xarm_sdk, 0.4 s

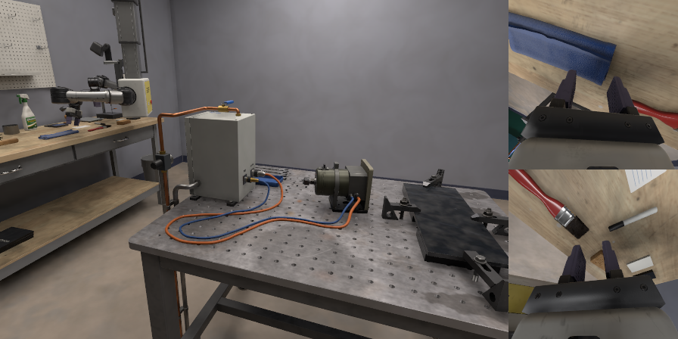R 320 -115 173, 0 0 -100, 55 -83 0, 30. L 442 110 71, 18 31 -93, -48 -80 -36, 52. Base. Camera -427 2515 443, -18 -93 -31, -98 19 0
right.set_servo_cartesian([320.3, -115.2, 173.1, -179.9, -0.1, 33.4])
right.set_gripper_position(273)
left.set_servo_cartesian([441.6, 109.7, 71.1, -158.9, 0.0, -30.8])
left.set_gripper_position(471)
base.move(0.0, 0.0, 0.0)

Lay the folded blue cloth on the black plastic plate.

right.set_servo_cartesian([320.3, -115.0, 173.0, -179.9, 0.0, 33.4])
left.set_servo_cartesian([444.8, 111.0, 33.5, -158.9, -0.1, -29.9])
base.move(0.0, 0.1, 0.0)
